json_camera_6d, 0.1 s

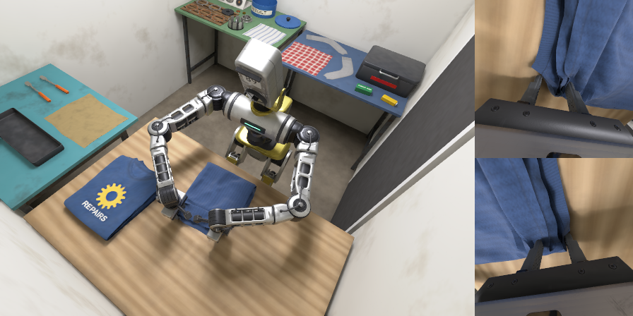R -253 234 1104, -1 48 88, -46 78 -43, 44. L -72 312 1065, -1 48 88, 46 -78 43, 47. Base. Camera 1841, 8 -59 -80
{"right": {"position": [-0.253, 0.234, 1.104], "rotation": [0.888, 0.407, -0.212, -0.459, 0.780, -0.425], "gripper": 0.044}, "left": {"position": [-0.072, 0.312, 1.065], "rotation": [-0.890, -0.405, 0.210, 0.456, -0.781, 0.428], "gripper": 0.047}, "base": [0.000, 0.000, 0.000]}

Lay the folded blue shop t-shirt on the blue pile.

{"right": {"position": [-0.251, 0.231, 1.107], "rotation": [0.889, 0.404, -0.216, -0.458, 0.789, -0.409], "gripper": 0.038}, "left": {"position": [-0.069, 0.310, 1.068], "rotation": [-0.890, -0.403, 0.212, 0.455, -0.794, 0.404], "gripper": 0.040}, "base": [0.000, 0.000, 0.000]}
